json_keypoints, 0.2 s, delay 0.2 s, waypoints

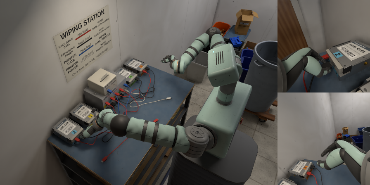R 480 -309 232, 86 -3 -51, -4 -100 0, 7, tips 13 25 104, 13 54 105, 5 36 62. L 634 334 47, 58 2 -81, 2 -100 -1, 7, tips 13 -26 104, 13 -54 105, 6 -37 53. Base. Camera -26 766 1132, 38 -59 -71, -84 -54 0
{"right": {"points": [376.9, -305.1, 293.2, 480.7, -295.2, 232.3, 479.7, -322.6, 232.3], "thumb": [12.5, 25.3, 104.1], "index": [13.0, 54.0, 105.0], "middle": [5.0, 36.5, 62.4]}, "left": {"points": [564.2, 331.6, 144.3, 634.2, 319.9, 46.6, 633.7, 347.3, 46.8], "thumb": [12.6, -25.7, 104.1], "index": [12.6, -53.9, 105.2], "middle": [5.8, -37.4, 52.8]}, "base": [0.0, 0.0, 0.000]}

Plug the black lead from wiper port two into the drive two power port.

{"right": {"points": [377.6, -304.9, 293.7, 481.4, -294.8, 232.7, 480.3, -322.9, 232.7], "thumb": [12.4, 25.5, 104.0], "index": [12.6, 55.0, 105.0], "middle": [4.9, 36.5, 62.5]}, "left": {"points": [566.4, 333.2, 144.2, 636.1, 324.1, 46.4, 635.9, 344.1, 46.4], "thumb": [15.5, -47.6, 96.2], "index": [16.6, -32.9, 97.2], "middle": [5.7, -37.5, 52.8]}, "base": [0.0, -1.0, 0.000]}
